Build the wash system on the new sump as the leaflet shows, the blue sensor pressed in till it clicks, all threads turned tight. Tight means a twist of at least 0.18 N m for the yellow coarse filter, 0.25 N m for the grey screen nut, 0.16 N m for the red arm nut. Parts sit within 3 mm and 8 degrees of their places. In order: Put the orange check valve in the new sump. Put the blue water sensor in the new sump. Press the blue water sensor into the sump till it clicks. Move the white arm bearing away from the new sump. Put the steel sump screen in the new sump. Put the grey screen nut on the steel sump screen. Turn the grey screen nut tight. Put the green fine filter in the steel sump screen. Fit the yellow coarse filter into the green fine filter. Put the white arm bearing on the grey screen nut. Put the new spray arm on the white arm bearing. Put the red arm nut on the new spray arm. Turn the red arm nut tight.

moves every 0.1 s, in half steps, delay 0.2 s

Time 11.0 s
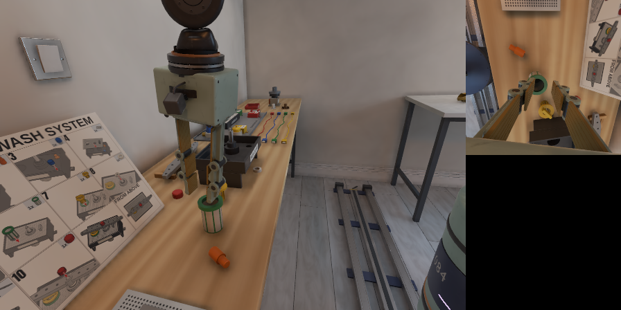C523 R482566355488598514409484539044e556385337

R518508460518456498500
R515514463518458498500
R513516466518460496500
R512520468518462496500
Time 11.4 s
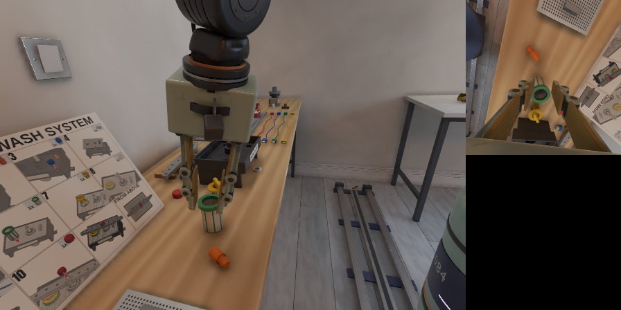C523 R486567346481595523402480501044e559383327

R514524467520460495500
R515528465521458495500
R513528464523456494500
R513528464523456492500
